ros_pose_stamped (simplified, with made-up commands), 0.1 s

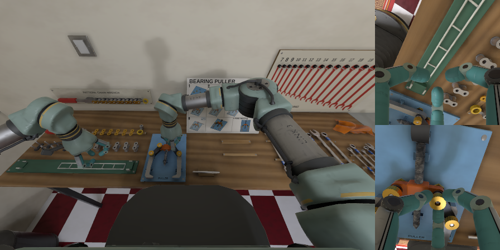R 476 74 54, 0 0 -100, -37 -93 0, 19, tips 0 -16 147, 15 8 146, -16 11 147. L 380 378 100, 0 0 -100, 49 87 0, 24, tips 0 20 133, 17 -10 133, -17 -10 133. Base. Head 0 46. Camera 122 3 568, 69 0 -73, 0 -100 0
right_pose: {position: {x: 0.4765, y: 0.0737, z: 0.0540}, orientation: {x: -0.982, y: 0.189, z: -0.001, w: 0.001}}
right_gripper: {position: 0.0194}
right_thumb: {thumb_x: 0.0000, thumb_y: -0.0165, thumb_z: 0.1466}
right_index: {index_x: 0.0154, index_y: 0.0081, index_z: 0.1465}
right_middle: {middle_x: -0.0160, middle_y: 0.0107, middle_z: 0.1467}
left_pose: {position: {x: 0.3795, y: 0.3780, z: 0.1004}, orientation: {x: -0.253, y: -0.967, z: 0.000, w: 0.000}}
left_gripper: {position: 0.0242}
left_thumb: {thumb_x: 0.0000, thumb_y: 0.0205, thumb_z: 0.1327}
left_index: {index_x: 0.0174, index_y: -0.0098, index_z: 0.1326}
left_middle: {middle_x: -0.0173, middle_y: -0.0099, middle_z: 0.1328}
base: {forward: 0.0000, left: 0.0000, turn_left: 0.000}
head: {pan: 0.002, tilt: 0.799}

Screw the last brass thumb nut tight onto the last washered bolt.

right_pose: {position: {x: 0.4744, y: 0.0748, z: 0.0541}, orientation: {x: -0.858, y: 0.514, z: -0.001, w: 0.000}}
right_gripper: {position: 0.0045}
right_thumb: {thumb_x: 0.0000, thumb_y: -0.0069, thumb_z: 0.1423}
right_index: {index_x: 0.0014, index_y: 0.0036, index_z: 0.1402}
right_middle: {middle_x: -0.0035, middle_y: 0.0002, middle_z: 0.1398}
left_pose: {position: {x: 0.3792, y: 0.3780, z: 0.1005}, orientation: {x: -0.253, y: -0.967, z: 0.000, w: 0.000}}
left_gripper: {position: 0.0240}
left_thumb: {thumb_x: 0.0000, thumb_y: 0.0202, thumb_z: 0.1326}
left_index: {index_x: 0.0175, index_y: -0.0098, index_z: 0.1325}
left_middle: {middle_x: -0.0174, middle_y: -0.0099, middle_z: 0.1327}
base: {forward: -0.0001, left: -0.0001, turn_left: 0.000}
